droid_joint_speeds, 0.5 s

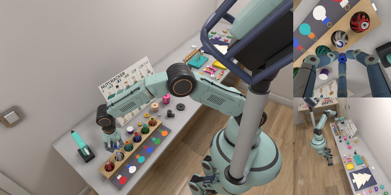R joints -43 45 72 -6 58 26, 438 423 118, 0 0 -100, 94 34 0, 17, tips 0 -15 147, 15 8 147, -14 9 147. Torso joints 282. Base. Camera -55 686 970, 49 -53 -70, -77 -63 -6

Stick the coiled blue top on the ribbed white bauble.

[-0.05, -0.06, 0.05, 0.00, 0.02, 0.10, 0.98, 0.000, 0.000, 0.000, 0.000, 0.000, 0.000, 0.000, 0.000, 0.000, 0.000, 0.000, 0.000, 0.000]
